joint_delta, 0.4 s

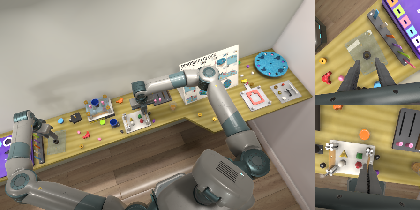R joints 90 11 -93 91 -90 87 -96, 592 34 943, 0 0 -100, -7 -100 0, 2. L joints 99 56 -113 63 -78 78 -29, 670 586 935, 0 0 -100, 55 83 0, 42. Torso joints 712. Base. Camera 61 143 2041, 44 -16 -88, -40 -92 -3

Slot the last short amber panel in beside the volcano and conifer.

R486500491499486488500498 B500500500
